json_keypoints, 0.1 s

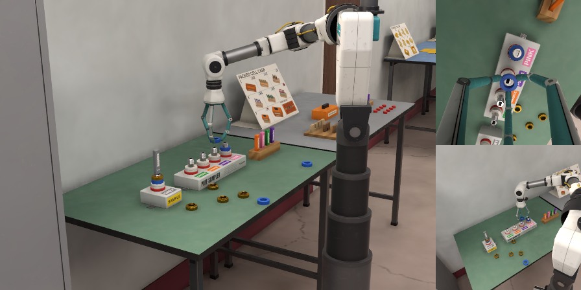R 494 -407 136, 0 0 -100, -79 62 0, 37, tips 0 -23 199, 22 13 199, -22 13 199. Base. Camera 181 1844 795, 13 -95 -29, -99 -13 -2
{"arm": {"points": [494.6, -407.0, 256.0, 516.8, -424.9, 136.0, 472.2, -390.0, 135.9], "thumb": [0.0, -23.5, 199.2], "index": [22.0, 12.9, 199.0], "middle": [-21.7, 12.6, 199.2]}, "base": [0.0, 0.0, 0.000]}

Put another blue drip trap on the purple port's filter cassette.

{"arm": {"points": [496.4, -396.4, 247.8, 512.8, -409.3, 127.7, 479.8, -383.5, 127.8], "thumb": [0.0, -13.4, 196.9], "index": [8.9, 5.3, 194.7], "middle": [-8.6, 4.9, 194.8]}, "base": [0.1, -0.1, 0.000]}
